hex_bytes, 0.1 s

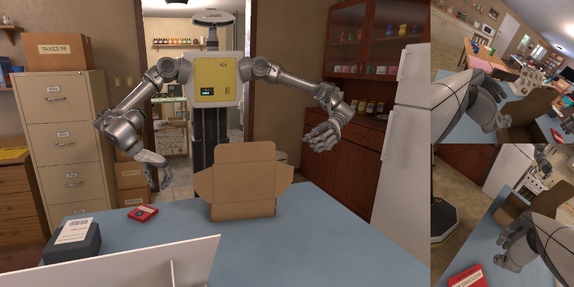R -218 420 826, -1 100 0, 98 1 17, 20, tips 16 33 134, 25 68 135, 6 69 136, -11 69 131. L 337 279 872, -90 43 -12, -13 0 99, 35, tips 14 -25 134, 25 -77 135, 6 -76 135, -11 -77 131. Base. Camera 542, -1 31 95, 100 2 0

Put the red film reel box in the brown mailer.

8027DA8127E98118799FE7F97D680080083180080083080080082D800800800800800800800AA1800800800800800800800800800800800800800800800
